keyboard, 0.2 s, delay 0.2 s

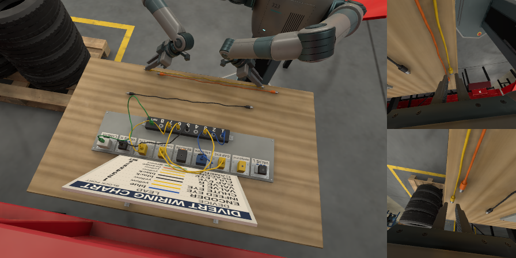R -206 870 735, -70 71 11, -15 0 -99, 24. L 350 870 641, 69 71 -12, 17 0 98, 21. Base. Camera 1773, 2 92 40, 100 -2 0

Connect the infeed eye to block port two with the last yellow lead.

R> f5 s1 L> d1 f5 w2
